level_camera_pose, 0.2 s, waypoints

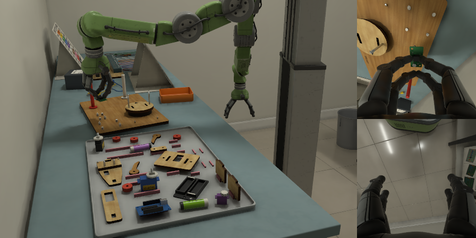R 311 713 1895, 0 100 0, -100 0 -7, 126, tips 18 -74 147, 18 74 147, -18 74 147, -18 -74 147. L -302 377 1263, -7 97 22, -83 6 -56, 11, tips 18 12 147, 18 -16 147, -18 -6 145, -18 5 146. Base. Camera 1314, -1 36 93, 100 3 0
R578678724500600500400500493126t500500500i500500500m500500500r500500500 L424594566493597522417506444011t500500500i500500500m500500500r500500500 B500500500

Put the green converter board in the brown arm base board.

L423596570492597524409502458000t500485494i500522490m500517491r500483491
